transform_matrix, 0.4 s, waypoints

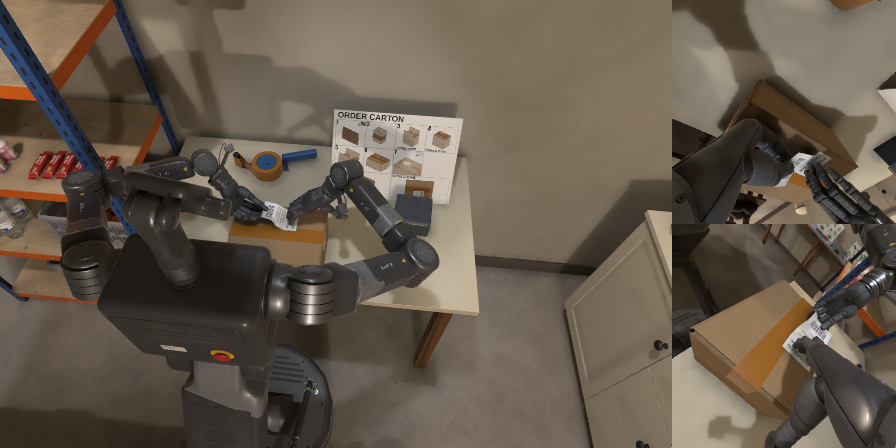R 404 -173 941, 2 -10 -99, -14 98 -10, 96, tips 15 -36 106, 21 130 107, 4 130 108, -13 131 104, -31 125 83. L 412 -5 968, -23 -94 -27, 0 -28 96, 0, tips 16 -41 125, 21 -52 125, 4 -52 125, -13 -48 122, -28 -50 110. Base. Camera -364 -320 2047, 57 7 -82, 12 -99 0
right matrix: -0.990 -0.143 0.017 0.404 -0.144 0.984 -0.103 -0.173 -0.002 -0.105 -0.995 0.941; gripper: 0.096; thumb: 0.015 -0.036 0.106; index: 0.021 0.130 0.107; middle: 0.004 0.130 0.108; ring: -0.013 0.131 0.104; little: -0.031 0.125 0.083
left matrix: 0.973 0.002 -0.232 0.412 -0.222 -0.275 -0.935 -0.005 -0.066 0.961 -0.267 0.968; gripper: 0.000; thumb: 0.016 -0.041 0.125; index: 0.021 -0.052 0.125; middle: 0.004 -0.052 0.125; ring: -0.013 -0.048 0.122; little: -0.028 -0.050 0.110
base: 0.000 0.000 0.000

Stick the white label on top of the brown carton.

right matrix: -0.991 -0.135 0.017 0.404 -0.136 0.985 -0.107 -0.172 -0.002 -0.108 -0.994 0.937; thumb: 0.016 -0.036 0.106; index: 0.022 0.130 0.107; middle: 0.004 0.130 0.107
left matrix: 0.971 0.005 -0.237 0.412 -0.227 -0.270 -0.936 -0.005 -0.069 0.963 -0.261 0.968; thumb: 0.017 -0.051 0.122; index: 0.021 -0.047 0.123; middle: 0.004 -0.047 0.124
base: 0.000 0.000 0.001
